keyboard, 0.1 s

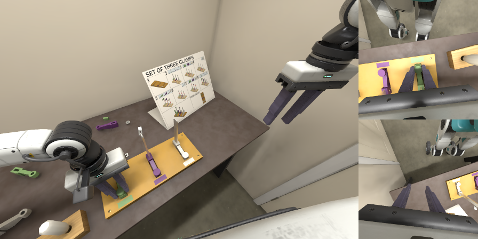R 301 271 264, 0 100 0, -100 0 -8, 50. L -196 461 117, 7 99 -10, -84 0 -54, 26. Base. Camera 1339, 0 72 70, 100 0 0

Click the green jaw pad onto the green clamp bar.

L> d1 f2 s1 i1 x26
